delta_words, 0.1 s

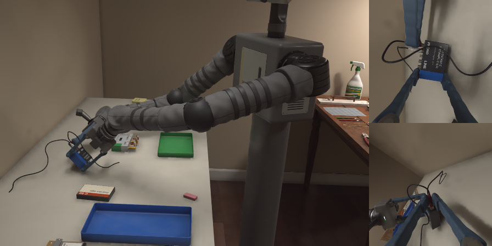R -415 577 1313, -32 13 -94, -65 69 32, 9. L -378 603 1218, -69 71 13, 70 70 -13, 59. Camera 652, 1 34 94, 100 -3 0

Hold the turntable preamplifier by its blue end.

R right 6 down 9 near 2 tipright 1 close 9 L left 3 up 3 tipaway 1 ccw 1 tipleft 1 close 10
